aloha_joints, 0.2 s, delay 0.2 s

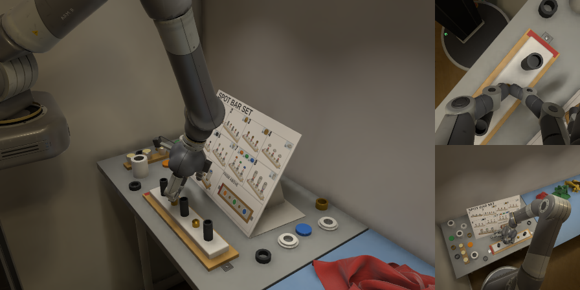R joints 43 49 25 121 -27 39 -58, 401 -77 66, -24 27 -93, 75 66 0, 0, tips 0 -9 174, 30 116 164, 0 12 178, -30 116 164. Torso joints 869. Camera 76 -922 664, 43 78 -45, 87 -49 -2
[0.747, 0.862, 0.429, 2.107, -0.480, 0.680, -1.017, 0.00, 0.000, -0.009, 0.174, 0.030, 0.116, 0.164, 0.000, 0.012, 0.178, -0.030, 0.116, 0.164, 0.869]

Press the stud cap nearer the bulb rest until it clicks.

[0.743, 0.867, 0.426, 2.103, -0.482, 0.675, -1.015, 0.00, 0.000, 0.002, 0.167, 0.030, 0.109, 0.168, 0.000, -0.013, 0.163, -0.030, 0.109, 0.168, 0.868]
